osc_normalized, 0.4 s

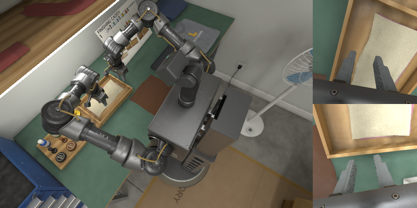R 535 -107 88, 1 0 -100, 100 0 1, 32. L 532 98 89, 0 0 -100, 100 1 0, 32. Base. Camera -6 322 958, 25 -38 -89, -87 -49 -4

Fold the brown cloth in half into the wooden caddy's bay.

[-0.428, -0.188, -0.025, 0.004, 0.002, 0.132, 0.41, -0.533, -0.194, -0.025, 0.004, -0.001, 0.135, 0.41, 0.000, 0.000, 0.000]
